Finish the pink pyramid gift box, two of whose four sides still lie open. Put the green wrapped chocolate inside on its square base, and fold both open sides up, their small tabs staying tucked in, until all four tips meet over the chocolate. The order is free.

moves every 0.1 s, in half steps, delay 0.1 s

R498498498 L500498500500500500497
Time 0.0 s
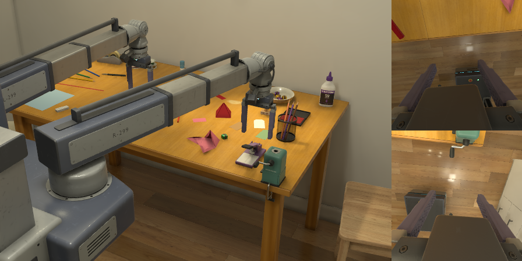C529 R555702614500600500588500452080e538639596 L452702698500600500588500452080e440639675

R485496490509500495500 L523498507507504495500
R462496479519500490500 L562496518517510490500
R446490469528500486500 L591492526526514485500
R440486464530500484500 L603486532531516482497
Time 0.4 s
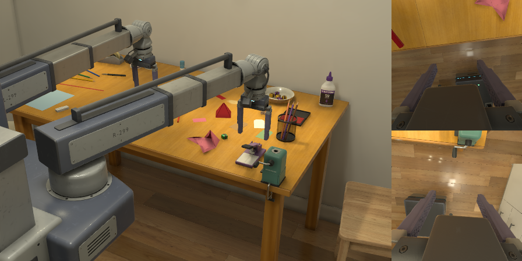C529 R549701611506599511588500452080e528639586 L463701701506599510585500447077e446639673

R440482466530500484500 L601482533529516480500
R440478466531500482500 L603478534529516480497
R442474468531500482500 L601476531527514479500
R442470466530500484500 L603470532527514479497
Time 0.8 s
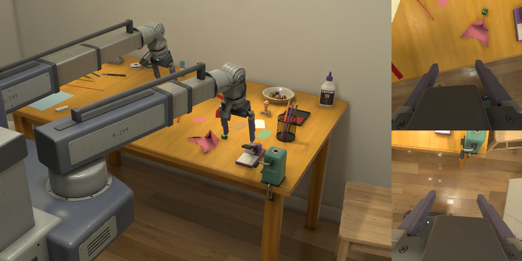C529 R538697604518593532588500452080e509639567 L484698708521594527579500438071e456639670

R442466466530500484500 L601466531527516477500
R444462468530500484500 L601462531525516477497
R458468478524500489500 L599460531523516475500
R479482491 L601456533523516475497
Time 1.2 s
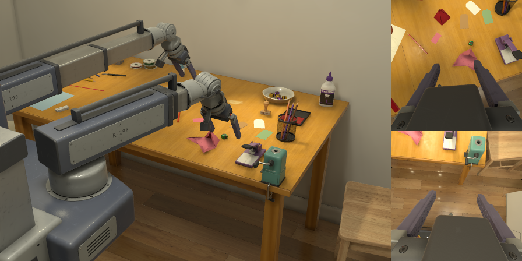C529 R527691598527583549588500452080e493639550 L504691714539583540572500430065e465639669

L601452533523514475500
R500498502500500500500 L601450531523514475497
L597446531521514475500
R498498498 L595444531521516475497
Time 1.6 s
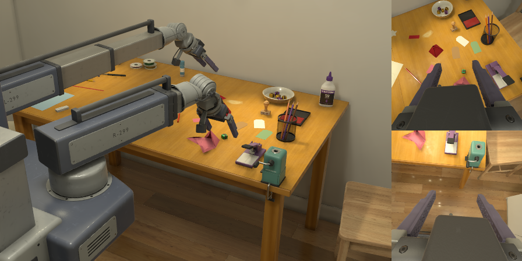C529 R526690598527582550588500452080e492639549 L525682721556568547564500423059e474639672

L570456523517512480500
L535476511509506489497
L508490501
L498496498500500500497
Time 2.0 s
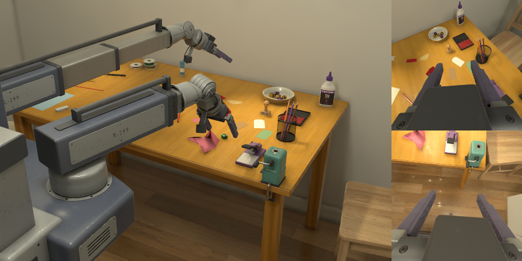C529 R527691598527582550588500452080e492639549 L534676724564560548560500420053e478639674

hold
L498498500500500500497
hold
L498496500500500500497
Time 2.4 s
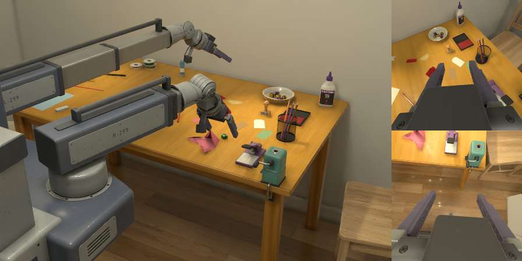C529 R526691598527582550588500452080e492639549 L534677724564560548560500420047e478639674

L496496499
L496496499500500500497
hold
L498498500500500500497
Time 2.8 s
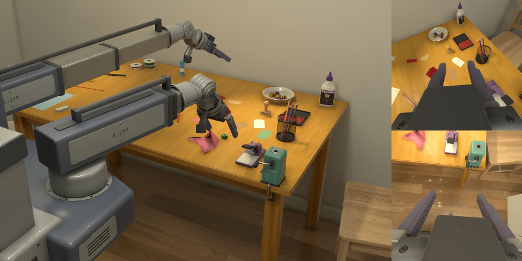C529 R526691598527582550588500452080e492639549 L534676724564560548560500420041e478639674

hold
hold
hold
R498504500e500506500 L500504498e500506500
R500512500e500514500 L500512498e500514500
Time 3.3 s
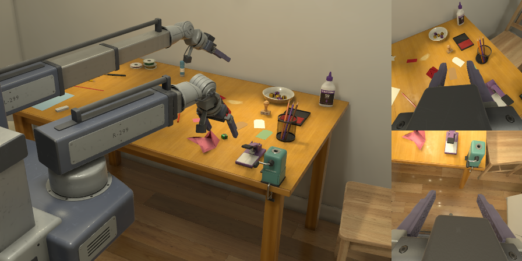C529 R526691598527582550588500452080e492639549 L534677724564560548560500420038e478639674

R500522500e500524500 L500522498e500524500
R500530500e500532500 L498528500e500532500
R498538500e500540500 L498536500e500540500
R498546500e500544502 L498544500e500544502
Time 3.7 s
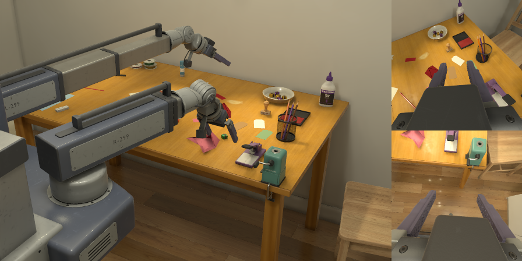C529 R527697598527582550588500452080e492645549 L534683724564560548560500420038e478645674

R498552498e502546502 L498552500e502546502
R498558498e503548506 L498558500e505548505
R498556500e503548504 L500556500e504548503
R500554500e501548504 L500552500e502548502
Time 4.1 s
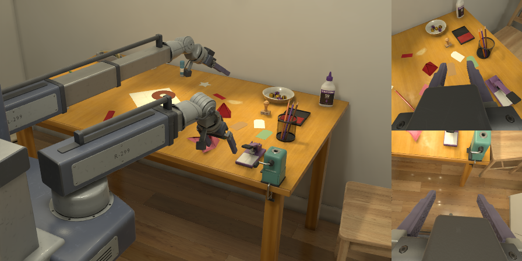C529 R526707598526583549588500452080e492655550 L534694724563561548560500420038e478655675

R500556500e502548502 L498552498e502548500
R500554498e502548502 L498552498e500548500
R498552500e500548500 L498550500e500548500
R498552500e500546500 L500550500e500546502
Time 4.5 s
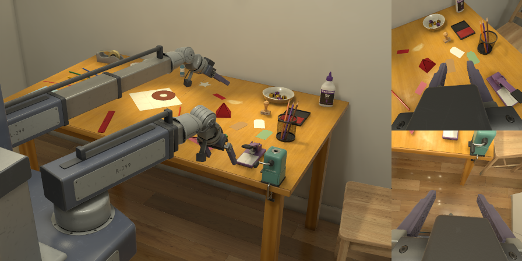C529 R527717598526583549588500452080e492665550 L534704724563561548560500420038e479665675

R498552500e500548500 L498550500e500548502
R500554498e500548500 L498550500e500548500
R500554498e502546500 L498550500e500546500
R498554500e502548502 L500552500e502548502
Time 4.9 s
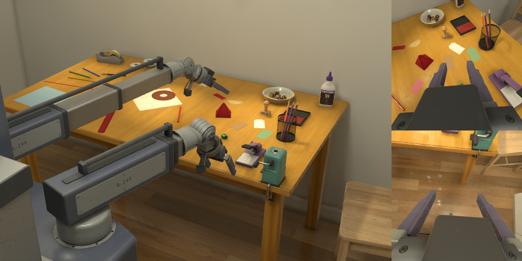C529 R527727598526583549588500452080e493675550 L534714724563561548560500420038e478675675

R498554500e500548502 L500552500e502548502
R498554500e500548502 L498552498e500548500
R500554500e502548502 L498552498e500548500
R500554500e502548500 L498552500e500548500
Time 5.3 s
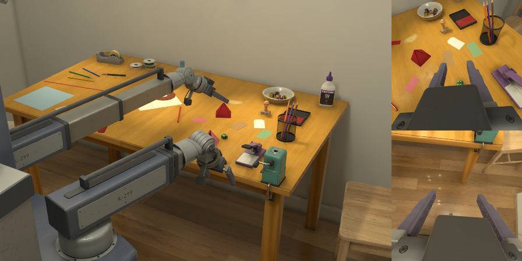C529 R526738598526583549588500452080e492685550 L534724724563561548560500420038e478685675

R498552500e500548500 L500550500e500548502
R498552498e500548500 L500548500e500548500
R498554498e500548500 L498550500e500548500
R500554500e502548502 L498552500e500548502
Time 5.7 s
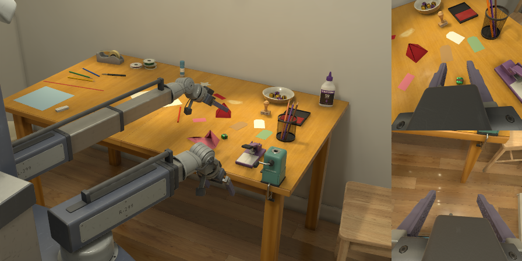C529 R526747598526583549588500452080e492695550 L534734724563561548560500420038e478695675

R500554500e502548502 L498552500e500548502
R498552500e500548500 L500550500e500548500
R498552500e500548500 L500550498e500548500
R498554500e500548502 L498552498e500548500
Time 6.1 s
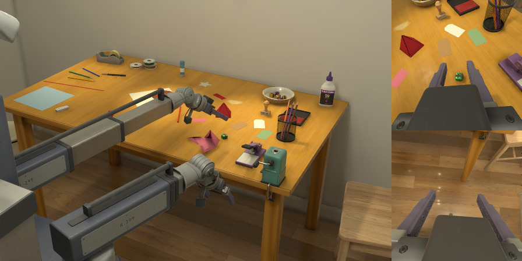C529 R526757598526583549588500452080e492705550 L534744724563561548560500420038e479705675

R500552500e502548500 L498550498e500548500
R500550498e500546498 L498546500e498546500
R500544498e499546496 L500540500e498546500
R498536500e497542496 L500534500e496542499
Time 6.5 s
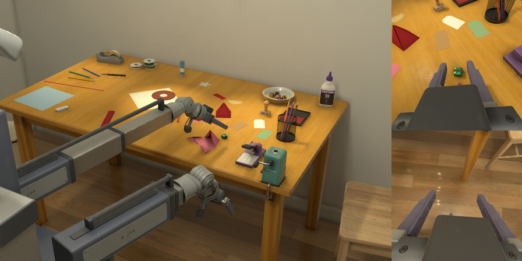C529 R527767598527583549588500452080e492715549 L534753724564560548560500420038e478715674

R498526500e498530498 L498526500e498530500
R498514500e500518500 L498514500e498518500
Re500508500 Le500508500
R500500500
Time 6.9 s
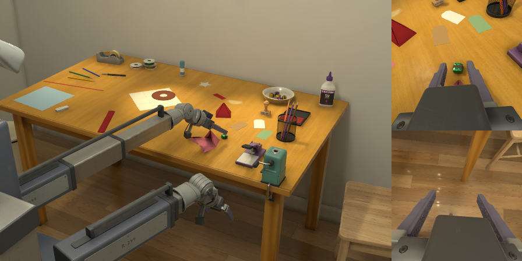C529 R526771598527582550588500452080e492720549 L534757724564560548560500420038e478720674

hold
hold
hold
L504514503495506507500
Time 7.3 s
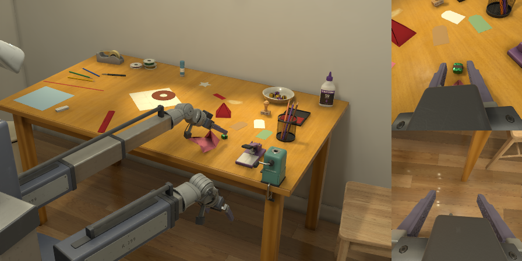C529 R527771598527582550588500452080e492719549 L534757724564560548560500420038e478719674

L509530505488510515500
L509536507486510518500
L506534503487508519500
L502524500490504515500
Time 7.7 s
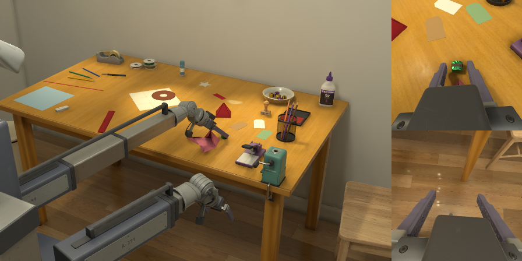C529 R527771598527582550588500452080e492720549 L536764725560570539555500416038e482719681

L500516500495502509500
hold
L498502500498500502500
hold
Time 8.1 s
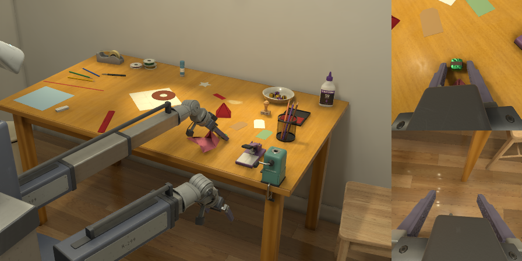C529 R526771598527582550588500452080e492720549 L536766725557573537554500416038e484720683

hold
L500498500500500500497
L500496498502500498500
L500494498
L500494500500500498500
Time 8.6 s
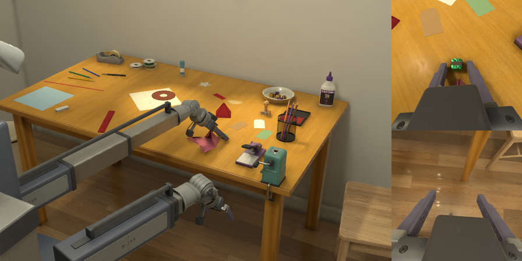C529 R527771598527582550588500452080e492720549 L536766725558573538554500416038e484720682

L498496500500500500497
L498496500500500500500
L500496500500500500497
L500496500
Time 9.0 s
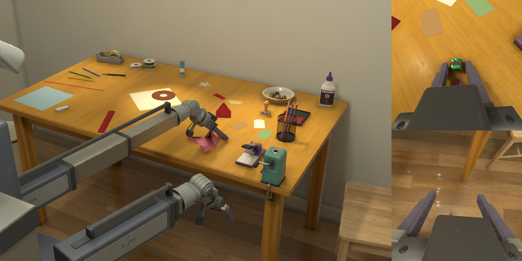C529 R527771598527582550588500452080e492720549 L536765725558572538554500416030e484720682

L498496500500500500497
hold
L498496500500500500497
hold
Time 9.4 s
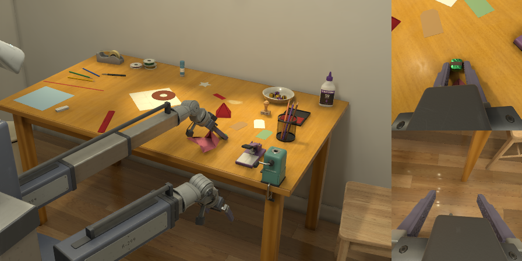C529 R527771598527582550588500452080e492720549 L536765725558572538554500416024e484720682

L500498500500500500497
hold
hold
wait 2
R498492500 L500492500
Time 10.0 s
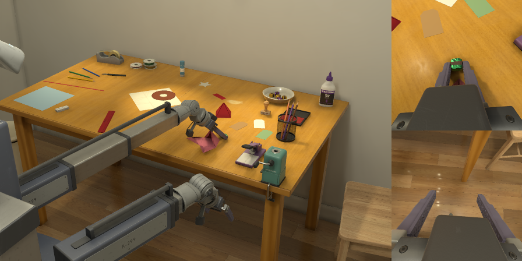C529 R527771598527582550588500452080e492720549 L536765725558572538554500416023e484720682

R498480500e500482500 L500480500e500482500
R498464498e500466500 L498464498e500466500
R500456498e500458500 L498456498e500458500
R500460500e500462500 L498460500e500462500
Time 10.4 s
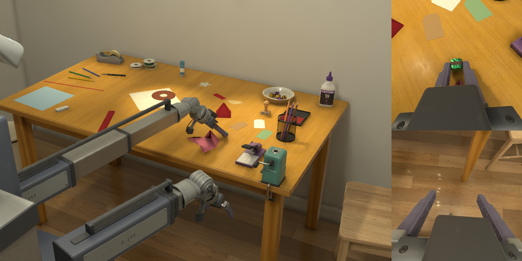C529 R526766598527582550588500452080e492714549 L536760725558572538554500416023e484714682

R500476500e500478500 L500474500e500478502
R498490500
hold
hold
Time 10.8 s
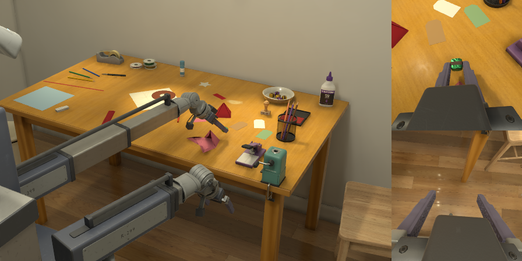C529 R526763598527582550588500452080e492711549 L536757725558572538554500416023e484711682

L498498500
hold
L489492505501500496500
L466478516506502489500
L440468524510502485500
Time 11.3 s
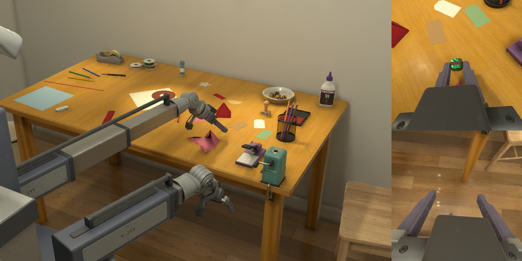C529 R526763598527582550588500452080e492711549 L533756726560570538554500416023e480711683

L426470525510504487500
L424478512505504491500
L427488490503504494500
L430494465500504498500
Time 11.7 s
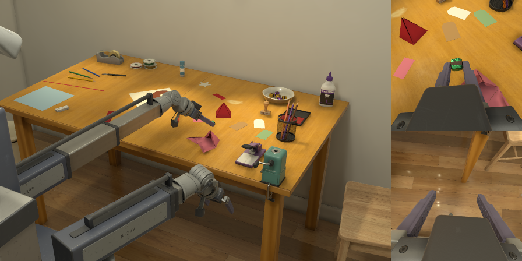C529 R526763598527582550588500452080e492711549 L519752729566564540552500414023e463711683

L436496447500504500500
L450502439499504504500
L470512440495504509500
L489526444492504515500
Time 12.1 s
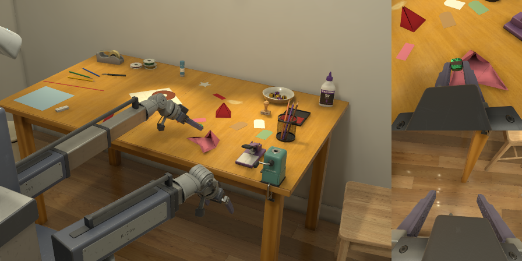C529 R526763598527582550588500452080e492711549 L508753717566565537549500413023e453711673

L508536451487504522500
L517536462487502522500
L513522481
hold
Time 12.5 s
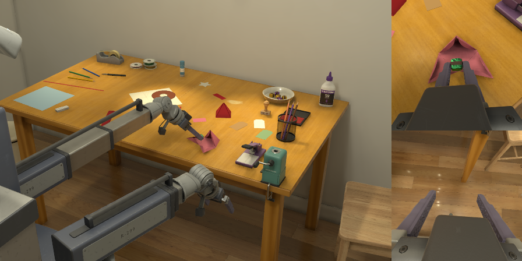C529 R526763598527582550588500452080e492711549 L510759710557576531548500412023e460711670

hold
hold
L498498500500500500500
hold
L504500501500500502500
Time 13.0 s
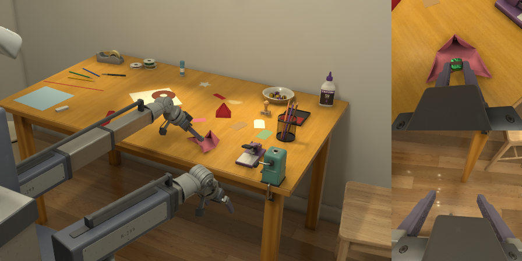C529 R526763598527582550588500452080e492711549 L510759710557576531548500412023e460711670

L515508506497502508500
L524516513494502511500
L528520516492500515500
L526518516492500515500
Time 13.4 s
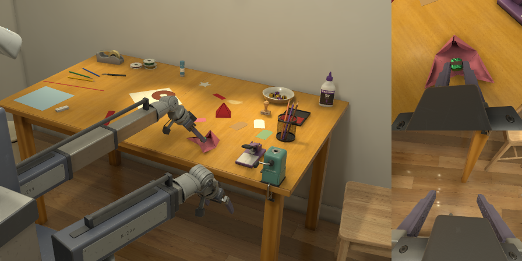C529 R526763598527582550588500452080e492711549 L514762712552581528547500412023e467711674

L519514511492500511500
L513508506495500507500
L508506503497500508500
L508504503497500506507
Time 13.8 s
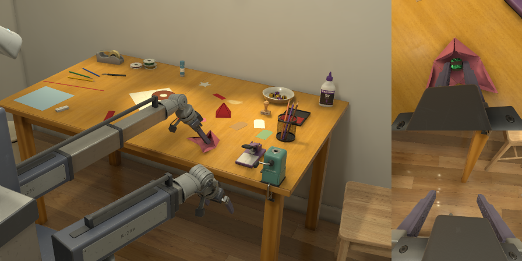C529 R526763598527582550588500452080e492711549 L517765714546585525547500412023e473711678

hold
hold
hold
hold
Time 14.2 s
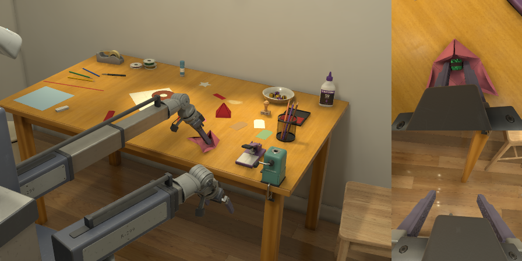C529 R526763598527582550588500452080e492711549 L518765714545586524547500412030e475711679

L498498500
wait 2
L485490492503500494500
L472482484508500489500
L461470477511500481500
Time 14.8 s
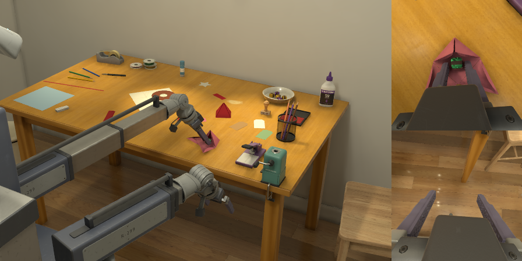C529 R526763598527582550588500452080e492711549 L516764713548584526547500412030e470711677

L460466479511498479530
L465476491508486485500
L475490505503472494500
L484500512498464502500
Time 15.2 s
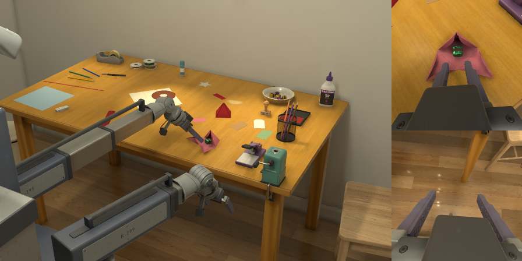C529 R526763598527582550588500452080e492711549 L509760711553577535555500417034e461711669

L488504515496464501500
L488504515496462501500
L488502515496462501500
L486502516496462501500
